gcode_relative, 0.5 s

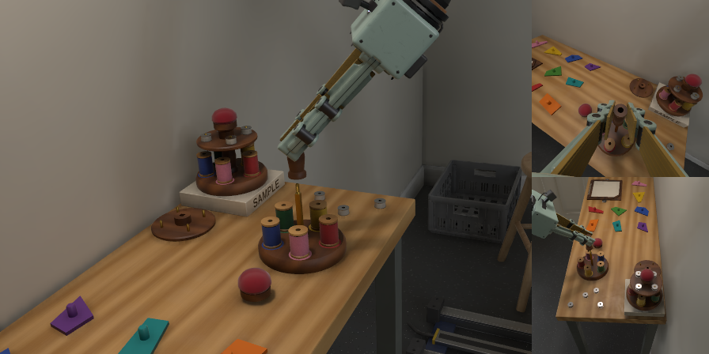R 763 -569 191, 27 -63 -73, -92 -39 0, 25. Camera 1490 -179 487, -78 -48 -39, -49 87 -9

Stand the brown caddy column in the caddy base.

G91 G1 X0.5 Y-0.8 Z-10.2 A0.0 B0.0 C0.0 S15.8
